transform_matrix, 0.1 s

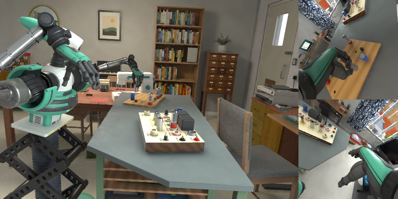R 343 -327 288, 1 0 -100, 100 0 1, 96, tips 15 -12 123, 21 106 124, 4 106 125, -13 107 122, -28 104 102. L 345 630 120, 0 0 -100, -75 67 0, 19, tips 15 -30 124, 24 -65 125, 6 -64 125, -10 -41 59, -21 -40 53. Base. Camera 684 -1038 433, -13 96 -24, 99 15 5
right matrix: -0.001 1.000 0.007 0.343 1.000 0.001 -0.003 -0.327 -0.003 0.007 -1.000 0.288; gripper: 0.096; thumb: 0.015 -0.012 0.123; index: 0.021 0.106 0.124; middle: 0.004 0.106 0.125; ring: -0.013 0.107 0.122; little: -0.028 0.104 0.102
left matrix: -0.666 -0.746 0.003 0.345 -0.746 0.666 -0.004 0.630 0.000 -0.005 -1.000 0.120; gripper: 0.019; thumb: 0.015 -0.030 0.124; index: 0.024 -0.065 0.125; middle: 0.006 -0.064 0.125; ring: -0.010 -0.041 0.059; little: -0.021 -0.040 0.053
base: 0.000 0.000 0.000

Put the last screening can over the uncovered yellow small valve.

right matrix: -0.001 1.000 0.007 0.343 1.000 0.001 -0.002 -0.328 -0.002 0.007 -1.000 0.287
left matrix: -0.685 -0.728 0.003 0.363 -0.728 0.685 -0.004 0.585 0.001 -0.005 -1.000 0.142; gripper: 0.004; thumb: 0.018 -0.055 0.115; index: 0.022 -0.051 0.121; middle: 0.005 -0.054 0.121; ring: -0.010 -0.041 0.057; little: -0.021 -0.041 0.052
